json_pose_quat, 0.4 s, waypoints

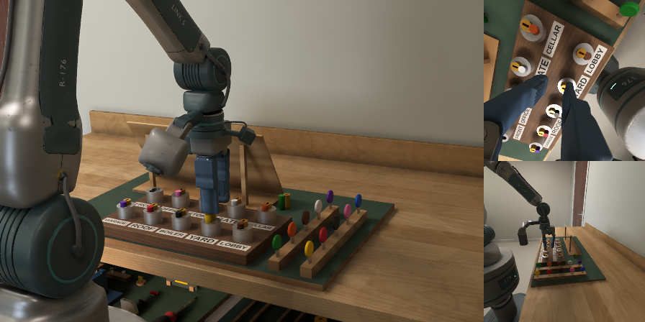R 400 132 84, 0 0 -100, -88 -47 0, 30. Camera -228 -723 498, 61 74 -30, 76 -65 -5
{"arm": {"position": [0.400, 0.132, 0.084], "rotation": [0.001, 0.857, -0.516, -0.001], "gripper": 0.030}}

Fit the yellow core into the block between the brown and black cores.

{"arm": {"position": [0.400, 0.131, 0.075], "rotation": [0.000, 0.857, -0.516, -0.001]}}
